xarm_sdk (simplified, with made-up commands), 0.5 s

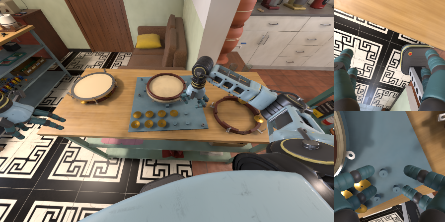R 446 -271 76, 0 -1 -100, -74 -67 1, 39, tips 19 -28 112, 19 28 112, -19 28 112, -19 -28 112. L 461 387 153, 0 0 -100, 0 -100 0, 112, tips 19 66 131, 19 -66 131, -19 -66 131, -19 66 131. Base. Head -18 54. Camera 123 -22 549, 55 -18 -82, -30 -95 0
right.set_servo_cartesian([446.2, -270.5, 76.1, 179.6, -0.2, -47.7])
right.set_gripper_position(298)
right.move_thumb(18.5, -27.9, 112.3)
right.move_index(18.6, 27.5, 112.0)
right.move_middle(-18.6, 27.6, 111.9)
right.move_ring(-18.6, -28.1, 112.4)
left.set_servo_cartesian([461.0, 386.6, 152.9, -179.9, 0.1, 0.0])
left.set_gripper_position(850)
left.move_thumb(18.6, 66.1, 131.0)
left.move_index(18.6, -66.1, 131.0)
left.move_middle(-18.6, -66.1, 131.0)
left.move_ring(-18.6, 66.1, 131.0)
base.move(0.0, 0.0, 0.0)
head.move(-17.6, 54.5)

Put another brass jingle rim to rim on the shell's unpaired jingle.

right.set_servo_cartesian([455.4, -167.8, 36.2, 179.9, 0.1, -14.9])
right.set_gripper_position(303)
right.move_thumb(18.5, -27.8, 112.0)
right.move_index(18.6, 28.2, 112.0)
right.move_middle(-18.6, 28.2, 111.9)
right.move_ring(-18.6, -27.8, 112.3)
left.set_servo_cartesian([461.0, 387.3, 152.6, -179.9, 0.1, 0.0])
base.move(-0.3, -0.1, 0.0)
